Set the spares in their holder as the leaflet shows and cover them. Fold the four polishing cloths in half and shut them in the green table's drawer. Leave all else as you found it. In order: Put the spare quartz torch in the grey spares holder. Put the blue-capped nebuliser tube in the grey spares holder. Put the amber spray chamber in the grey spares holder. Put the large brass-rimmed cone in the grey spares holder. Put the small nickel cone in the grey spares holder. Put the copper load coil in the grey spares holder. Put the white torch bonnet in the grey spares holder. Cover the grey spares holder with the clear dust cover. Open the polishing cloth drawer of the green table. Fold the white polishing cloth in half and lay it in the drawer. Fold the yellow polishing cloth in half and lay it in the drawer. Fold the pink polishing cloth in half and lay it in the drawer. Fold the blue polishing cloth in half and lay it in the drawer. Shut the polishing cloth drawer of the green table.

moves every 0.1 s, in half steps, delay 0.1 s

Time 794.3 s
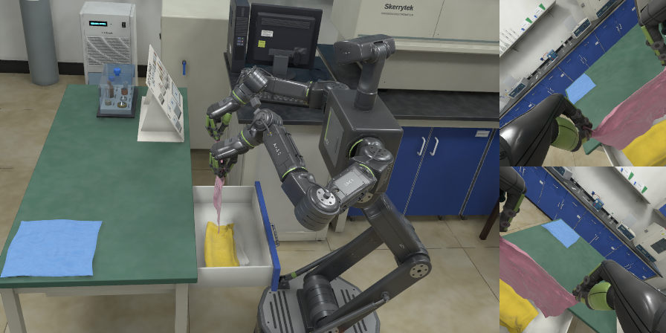C533 R491708616493600499403493478000t514543625i525545624m507550627r490543556l478542551e519692693 L497711563493600500600507500000t515464624i524453625m507455625r490457556l478458551e558686497

hold
hold
hold
hold
hold
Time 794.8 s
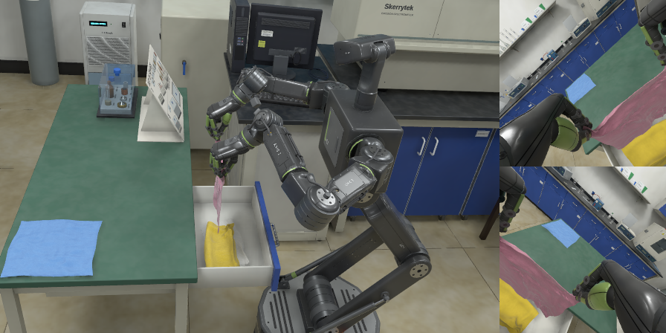C533 R491708616493600499403493478000t514543625i525545624m507550627r490543556l478542551e519692693 L497711563493600500600507500000t515464624i524453625m507455625r490457556l478458551e558686497

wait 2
R508498502 L506498501
R512500503 L512500500501500498500
R518502501499500497500e500492507 L519502499
R522502501e502486504 L524504498499500497500
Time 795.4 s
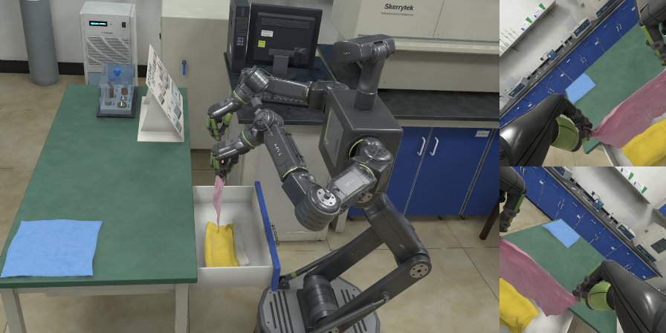C533 R492708616493600499403493478000t514543625i525545624m507550627r490543556l478542551e519692693 L498711563493600500600507500000t515464624i524453625m507455625r490457556l478458551e559686497

R527504502501500498500e502486508 L529506498499500497500
R530508501500500496500e502486504 L532508498499500497500
R530508501500500496500e502484504 L532510498500500496500
R529510503500500496500e504482509 L531510499
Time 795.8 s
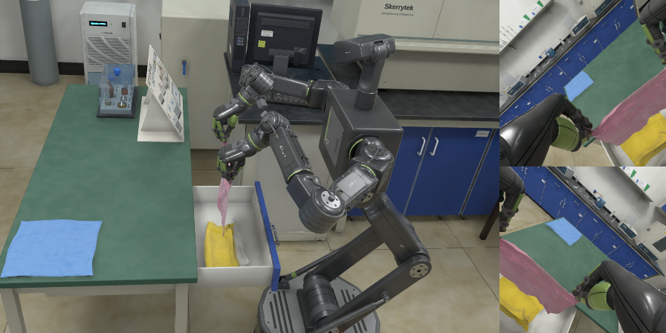C533 R497710616495600499403495478000t514543625i525545624m507550627r490543556l478542551e520689695 L504713562495600500600505500000t515464624i524453625m507455625r490457556l478458551e561686495

R529510503e503488506 L528510500499500497500
R529512503500500496500 L528514500500500496500
R526512503 L528512500500500496500
R524514502502498497500 L525512501500500496500
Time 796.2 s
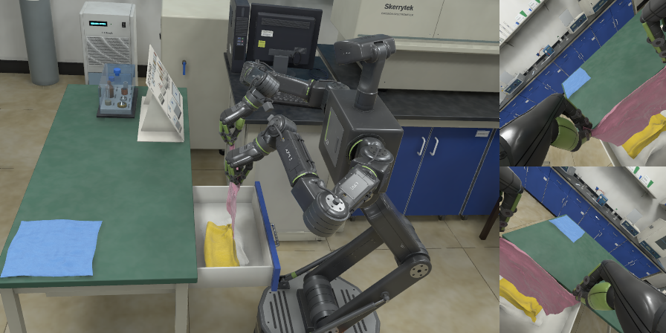C533 R503713617498600499403498478000t515543625i525545624m507550627r490543556l478542551e520687696 L510715562498600500600502500000t515464624i524453625m507455625r490457556l478458551e564687493

R526514503502498497500e502490504 L524514502500500496500
R526514503500500496500e504482509 L526516503500500496500
R523516504500500496500e503490506 L526518503500500496500
R523518504501500494500 L523518504499500495500
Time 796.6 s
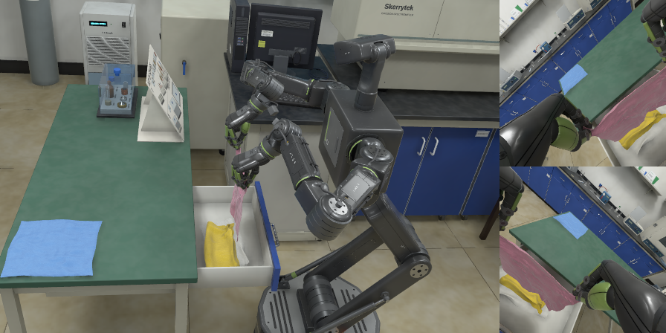C533 R509716617501600500403500477000t515543625i525546624m507550627r490543556l478542551e521686697 L515719562501600501600499500000t515464624i524453625m507455625r490457556l478458551e566688492

R525520505501500494500 L523520504
R523520504500500496500 L523520504500502496500
R523522504500500496500 L524522502500500496500
R523524504502500497500 L523524504500500496500
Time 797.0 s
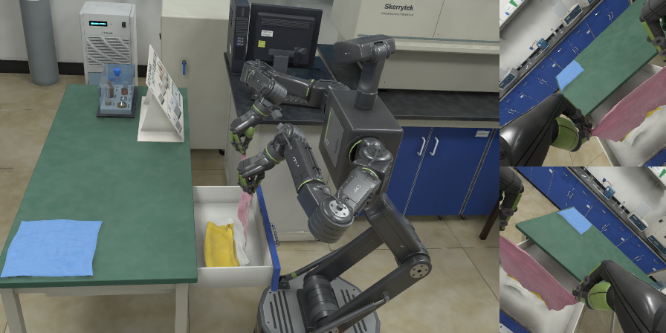C533 R513721618504600500403504477000t515543625i525546624m507550627r490543556l478542551e521687697 L520724563505600501600495500000t515464624i524453625m507455625r490457556l478458551e567690491

R521524503502500497500 L520524502500500496500
R520524502500500496500 L519524504500500496500
R517526503500500496500 L517526503499500497500e505502499
R514526504 L514526504e505502496
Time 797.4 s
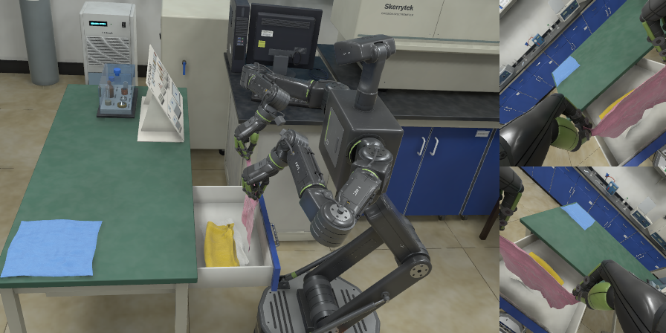C533 R517726618507600501403507477000t515544625i525546624m507550627r490543556l478542551e520690696 L524729563507600501600493500000t515464624i524453625m507455625r490457556l478458551e568693490

R512526503 L511526502498500499500e506510497
R512530503 L511528502
R508526502 L508526502t501488496i497506497
R507532504 L506532501t501489497i498506498
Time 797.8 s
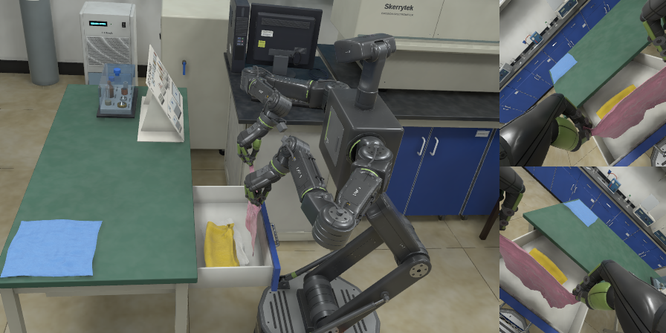C533 R520733618508600501403508477000t515544625i525546624m507550627r490543556l478542551e520693697 L527735563509600500600491500000t515464624i524453625m507455625r490457556l478458551e569694490

R502524501 L499524502
R496524500 L495522501
R484520500500500504500 L486520501501500503500
R477520500 L478518499501500505500
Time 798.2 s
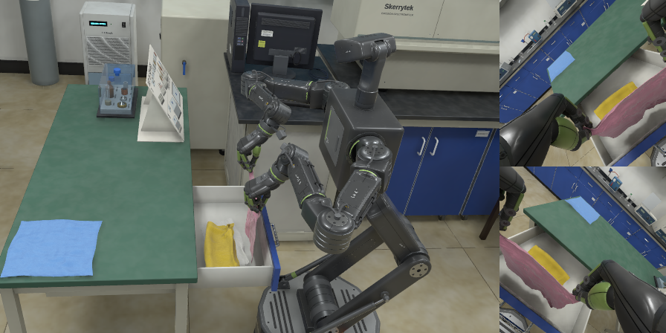C533 R520739618509600501403509477000t515544625i525546624m507550627r490543556l478542551e521697697 L526742563509600500600491500000t516463624i525453625m507455625r490457556l478458551e569697490

R475518499500500504500 L476516498
R475516499500500504500 L476516498500500504500
R475516499498500503500 L475516499500500504500
R478516499498500503500 L477514500500500504500
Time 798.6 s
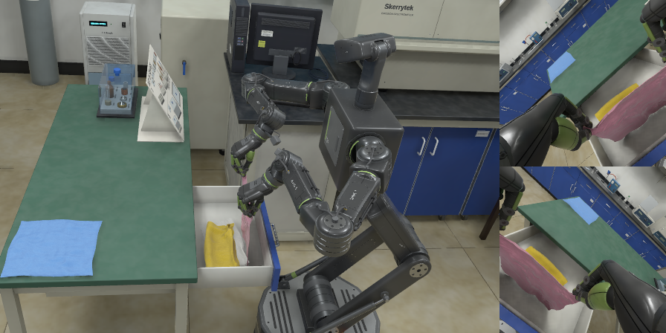C533 R514744618505600502403506477000t515544625i525546624m507550627r490543556l478542551e522700698 L521746563506600500600494500000t516463624i525453625m507455625r490457556l478458551e570700490

R478514499498500503500 L478514499500500504500
R478514499500500504500 L476514498
R476516498500500504500 L476514498501500503500
R478516499e502520504 L478514499500500504500
